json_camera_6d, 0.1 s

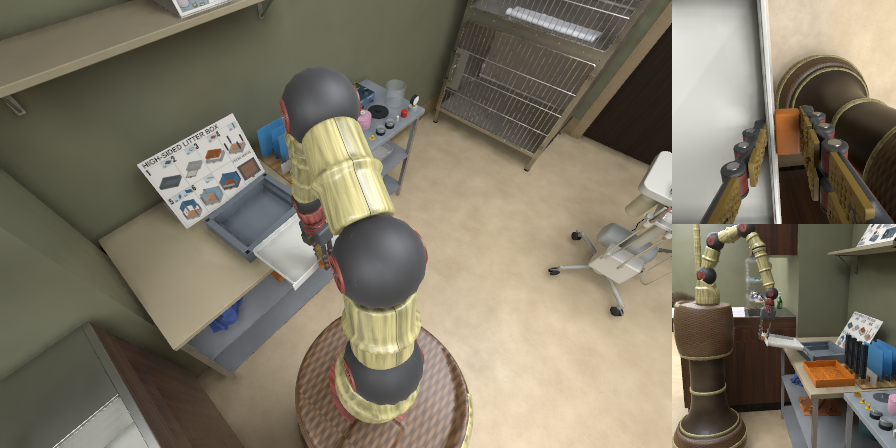R -39 117 1046, 14 67 73, 74 42 -53, 31. Base. Camera 1075, 0 -57 -82
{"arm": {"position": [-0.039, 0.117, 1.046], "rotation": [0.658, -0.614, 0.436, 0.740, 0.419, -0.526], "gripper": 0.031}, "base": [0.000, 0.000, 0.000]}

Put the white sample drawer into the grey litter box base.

{"arm": {"position": [-0.022, 0.111, 1.092], "rotation": [0.629, -0.640, 0.442, 0.764, 0.403, -0.503], "gripper": 0.000}, "base": [0.000, 0.000, 0.000]}
